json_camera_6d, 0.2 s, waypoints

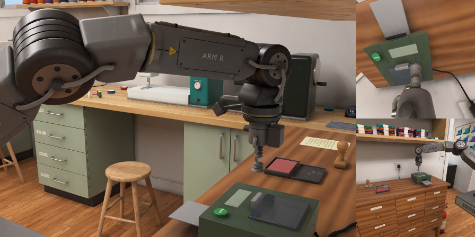R 149 97 694, 0 97 24, 51 -21 84, 40. Base. Camera 393, 0 -97 -24
{"arm": {"position": [0.149, 0.097, 0.694], "rotation": [-0.863, -0.122, 0.490, 0.505, -0.207, 0.838], "gripper": 0.040}, "base": [0.000, 0.000, 0.000]}

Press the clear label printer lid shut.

{"arm": {"position": [0.122, 0.074, 0.715], "rotation": [-0.863, -0.122, 0.491, 0.506, -0.206, 0.838], "gripper": 0.040}, "base": [0.000, 0.000, 0.000]}
